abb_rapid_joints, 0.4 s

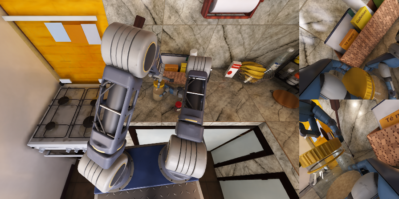R joints 21 68 -6 99 -86 -87 96, 684 -130 76, -17 97 -18, 98 17 1, 81, tips 13 -12 102, 17 85 106, 3 79 106, -10 79 102. L joints -36 32 -7 112 98 -6 -85, 679 -132 166, 0 0 -100, -96 28 0, 66, tips 13 1 105, 20 -77 106, 5 -78 105, -9 -36 47. Torso joints 681. Camera 135 -8 741, 58 -6 -81, -11 -99 0
T_ROB_R: MoveAbsJ [21.1,68.1,-5.8,99.3,-86.4,-86.5,96.5], vmax, fine, tool0;
T_ROB_R: g_MoveTo 80.6;
T_ROB_R: Set_thumb [12.6,-12.2,101.7];
T_ROB_R: Set_index [17.5,85.1,105.6];
T_ROB_R: Set_middle [3.4,78.9,105.6];
T_ROB_R: Set_ring [-10.4,79.3,102.5];
T_ROB_L: MoveAbsJ [-36.4,31.6,-7.1,111.8,98.4,-5.7,-85.1], vmax, fine, tool0;
T_ROB_L: g_MoveTo 66.2;
T_ROB_L: Set_thumb [12.8,1.1,105.1];
T_ROB_L: Set_index [20.3,-77.3,105.6];
T_ROB_L: Set_middle [5.1,-77.9,105.4];
T_ROB_L: Set_ring [-8.6,-35.8,46.8];
Set_torso [680.6];

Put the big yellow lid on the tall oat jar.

T_ROB_R: MoveAbsJ [21.0,68.0,-5.9,99.3,-86.4,-86.4,96.7], vmax, fine, tool0;
T_ROB_R: g_MoveTo 66.9;
T_ROB_R: Set_thumb [11.6,-6.0,102.9];
T_ROB_R: Set_index [17.3,78.1,107.6];
T_ROB_R: Set_middle [3.4,71.2,105.5];
T_ROB_R: Set_ring [-10.3,74.8,102.9];
T_ROB_L: MoveAbsJ [-37.8,32.1,-9.0,111.9,96.0,-4.7,-82.2], vmax, fine, tool0;
T_ROB_L: g_MoveTo 51.2;
T_ROB_L: Set_thumb [13.5,-15.6,105.9];
T_ROB_L: Set_index [19.5,-68.0,106.2];
T_ROB_L: Set_middle [5.1,-69.6,104.3];
